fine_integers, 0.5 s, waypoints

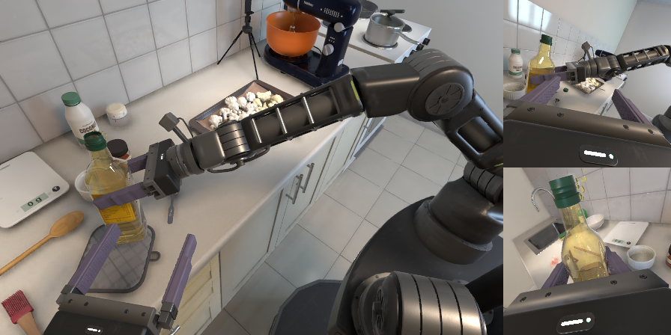R 586 413 202, 50 79 -35, 81 -57 -12, 65. L 399 418 263, 59 -80 -7, -80 -59 10, 110. Camera 170 466 653, 45 -50 -74, -69 -72 7
58571,41327,20173,-19630,-9245,-12783,6520,39917,41754,26283,17417,-7737,15424,11000

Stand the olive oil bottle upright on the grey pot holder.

57945,46301,17112,-19198,-10556,-13407,5920,39907,41723,26298,17406,-7756,15432,11000
